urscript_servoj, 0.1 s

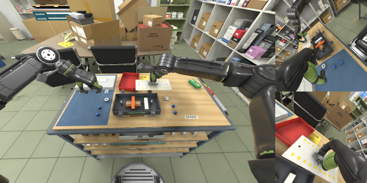R joints 95 33 -96 98 59 -70 72, 567 -96 96, 1 2 -100, 100 2 1, 11, tips 15 33 124, 23 59 125, 6 59 125, -10 43 56, -22 42 51. L joints 74 59 -61 97 113 -83 -52, 447 233 127, -1 -1 -100, -3 100 -1, 24, tips 16 -21 107, 16 -74 109, 6 -44 75, -10 -40 66, -21 -39 60. Torso joints 378. Base. Head 0 46. Camera 104 1 498, 69 0 -72, 0 -100 0
servoj([1.6649, 0.5716, -1.6807, 1.7118, 1.0258, -1.2263, 1.2496]) # right
rq_move(225) # right
set_thumb([0.015, 0.033, 0.124]) # right
set_index([0.023, 0.059, 0.125]) # right
set_middle([0.006, 0.059, 0.125]) # right
set_ring([-0.010, 0.043, 0.056]) # right
set_little([-0.022, 0.042, 0.051]) # right
servoj([1.2878, 1.0325, -1.0642, 1.6878, 1.9740, -1.4443, -0.9000]) # left
rq_move(192) # left
set_thumb([0.016, -0.021, 0.107]) # left
set_index([0.016, -0.074, 0.109]) # left
set_middle([0.006, -0.044, 0.075]) # left
set_ring([-0.010, -0.040, 0.066]) # left
set_little([-0.021, -0.039, 0.060]) # left
set_torso([0.378])
set_base([0.000, 0.000, 0.0000])
set_head([-0.0017, 0.8034])

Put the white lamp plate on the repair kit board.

servoj([1.6617, 0.5971, -1.6963, 1.5594, 1.0752, -1.1213, 1.0945]) # right
rq_move(255) # right
set_thumb([0.016, 0.047, 0.119]) # right
set_index([0.022, 0.051, 0.122]) # right
set_middle([0.006, 0.053, 0.122]) # right
set_ring([-0.010, 0.044, 0.055]) # right
servoj([1.2883, 1.0281, -1.0654, 1.6897, 1.9715, -1.4417, -0.8949]) # left
rq_move(203) # left
set_thumb([0.016, -0.023, 0.106]) # left
set_index([0.017, -0.069, 0.108]) # left
set_middle([0.006, -0.044, 0.074]) # left
set_ring([-0.010, -0.040, 0.067]) # left
set_little([-0.021, -0.040, 0.060]) # left
set_base([0.000, 0.000, -0.0001])
